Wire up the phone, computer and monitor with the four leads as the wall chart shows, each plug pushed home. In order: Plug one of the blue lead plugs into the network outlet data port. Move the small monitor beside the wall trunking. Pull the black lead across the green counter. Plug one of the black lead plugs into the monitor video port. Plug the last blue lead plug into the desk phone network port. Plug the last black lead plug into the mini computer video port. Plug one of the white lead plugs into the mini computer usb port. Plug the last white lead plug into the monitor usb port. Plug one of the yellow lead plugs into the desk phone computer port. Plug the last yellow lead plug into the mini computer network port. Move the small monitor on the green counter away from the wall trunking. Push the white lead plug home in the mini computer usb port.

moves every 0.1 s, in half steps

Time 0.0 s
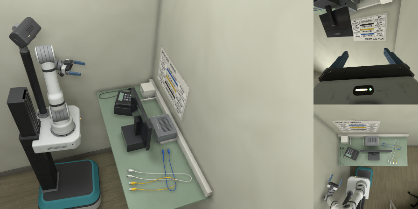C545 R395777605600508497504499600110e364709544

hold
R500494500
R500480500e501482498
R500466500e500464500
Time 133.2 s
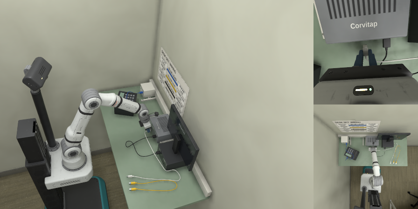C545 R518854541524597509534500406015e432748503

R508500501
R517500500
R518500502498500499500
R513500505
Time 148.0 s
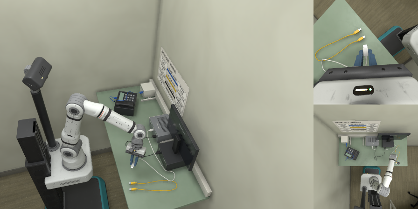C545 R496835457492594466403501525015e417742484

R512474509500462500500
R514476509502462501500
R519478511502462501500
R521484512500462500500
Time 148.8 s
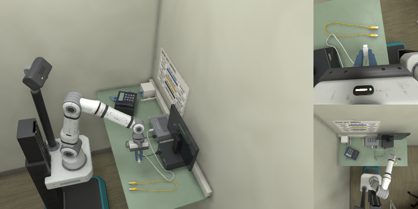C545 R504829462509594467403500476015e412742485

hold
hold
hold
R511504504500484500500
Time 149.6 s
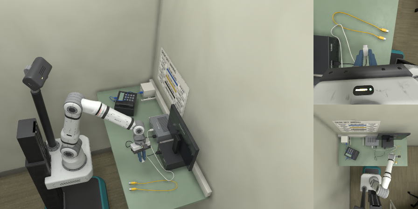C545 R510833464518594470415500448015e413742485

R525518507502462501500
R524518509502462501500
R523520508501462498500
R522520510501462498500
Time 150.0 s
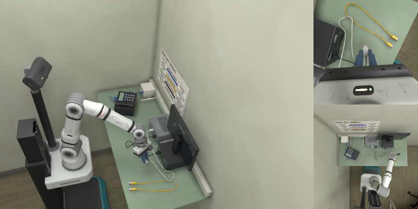C545 R515837465526594477433501425015e416742485

R524520509500462500500
R524520509500462500500
R523518508500462500500
R522518510500462500500
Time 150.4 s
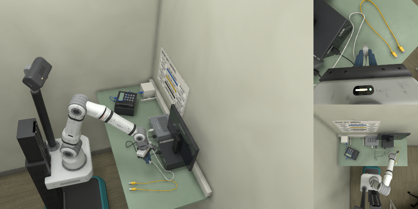C545 R520842467531594485457500409015e419743484

R524518511502462501500
R524518511502462501500
R523518508500462500500
R522518510501462498500
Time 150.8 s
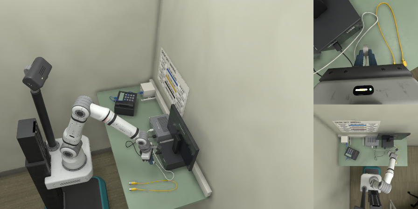C545 R526846470534594495485500401015e425745483

R522520510501462498500
R522518510500462500500
R522518510500462500500
R522518510502462501500
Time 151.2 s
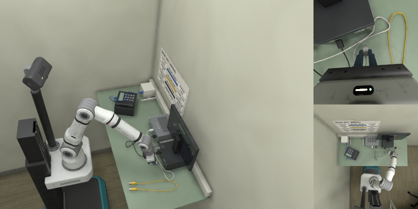C545 R531850472534594505514500401015e431747481

R524516511500462500500
R529520513500470500500
R531522514501480498500
R522514510501490498500
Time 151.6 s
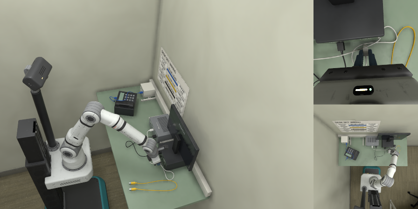C545 R537854474533594512533500406015e438750479

R507504505500496500500
hold
hold
R510498497500502500500
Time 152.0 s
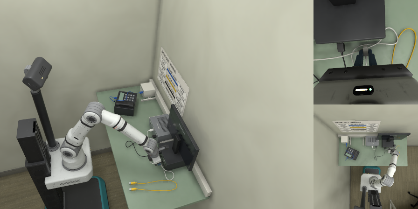C545 R537854475532594512534500406015e440751479

R518496496
R520498499500502500500
R515498501
R511500504
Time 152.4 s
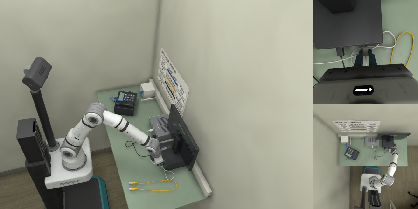C545 R541854474532594512533501405015e442752479

R514502503
R512502502
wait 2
R510504502
R512504502
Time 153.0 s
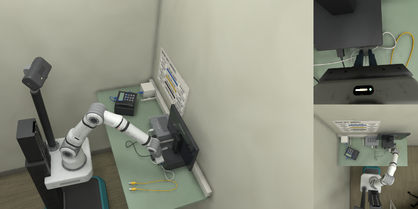C545 R541854475532594512533501406015e443752479

R516504504498500499500
R518502504
R518502504499502502500
R519502505
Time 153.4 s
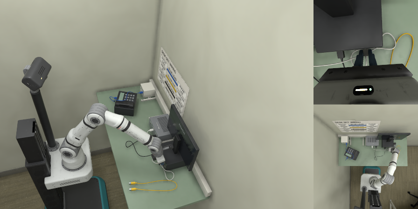C545 R542854475529595510532500405015e445753480

hold
hold
hold
R506502502
R498500499
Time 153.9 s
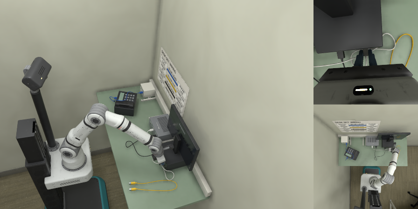C545 R543854475530595510532500405015e445753480

R496498499501500498500
hold
hold
R499498497500500500515
R501498498
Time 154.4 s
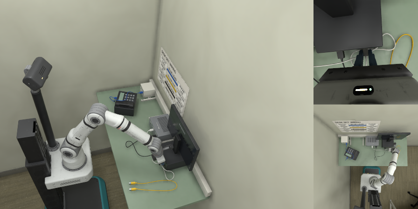C545 R543854475531595511533500406015e444753480

hold
R498496499
R489484496
R479466492
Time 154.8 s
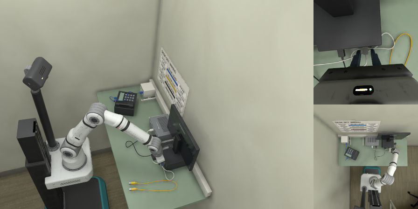C545 R541851474531595511533500405030e443752480

R468452488
R464452489
R477468494
hold
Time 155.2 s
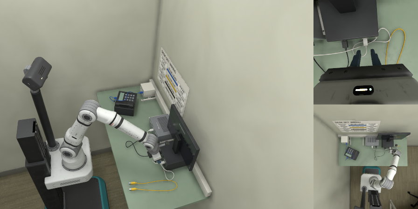C545 R536843472531595511533500405030e434748480

hold
hold
R488500485498508499500
R479502471497516501500
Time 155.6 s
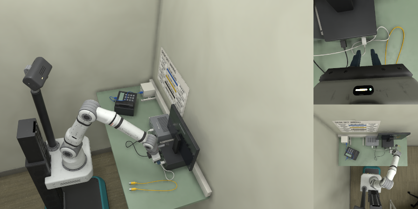C545 R534843470531595509529500404030e434748480

R479502469496526500500
R487502476496534500500
R491500484496536500500
R490500481494538500500
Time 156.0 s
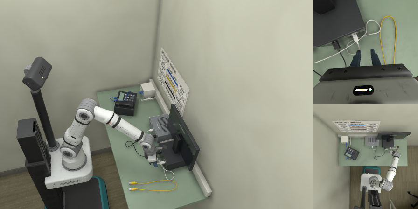C545 R531844465532595498504497400030e431747480

R488502481494538500500
R490502481496538500500
R490500481495536502500
R487500483495536502500
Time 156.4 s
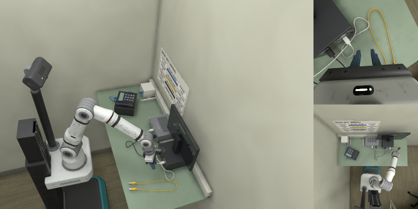C545 R529844461528595486476493403030e430746481

R487500483495538502500
R488500481495538502500
R490502481495538502500
R487502483495538502500
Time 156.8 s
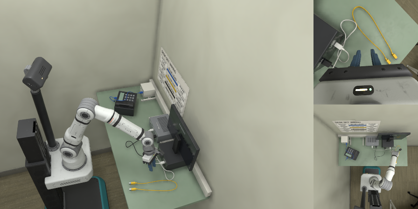C545 R526844457521595476450489414030e431747482

R487500483497536503500
R487500483497536503500
R487502483497538503500
R487500483497538503500
